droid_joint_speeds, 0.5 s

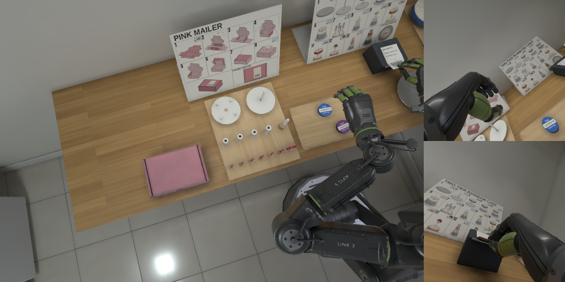R joints 60 51 -101 102 -47 -65 136, 587 -220 92, 82 14 -55, 57 -17 81, 0, tips 14 40 123, 21 49 125, 3 53 124, -12 55 121, -28 49 109. L joints 70 69 -55 140 41 -67 62, 463 195 303, 50 -13 -86, -84 18 -52, 29, tips 15 -25 124, 21 -69 125, 4 -69 125, -12 -70 122, -28 -72 109. Torso joints 471. Base. Camera 309 681 1050, 22 -6 -97, -30 -95 0

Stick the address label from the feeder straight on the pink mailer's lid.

[0.11, 0.25, 0.10, 0.51, 0.21, -0.07, -0.32, 1.00, 0.002, -0.003, 0.003, 0.000, -0.004, -0.003, 0.000, 0.002, 0.001, 0.000, 0.002, 0.002, 0.000, 0.000, 0.000, 0.00, 0.00, 0.00, 0.00, 0.00, 0.00, 0.00, 0.70, 0.000, 0.000, 0.000, 0.000, 0.000, 0.000, 0.000, 0.000, 0.000, 0.000, 0.000, 0.000, 0.000, 0.000, 0.000, 0.000, 0.000, 0.000, 0.000]
